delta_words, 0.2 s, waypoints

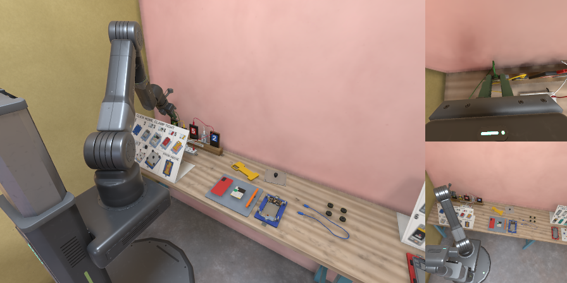R -235 550 1189, 31 82 48, 84 0 -54, 18. Base. Camera 711, 1 52 85, 100 -2 0

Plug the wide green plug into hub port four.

R left 1 up 2 near 1 open 5 B500500500
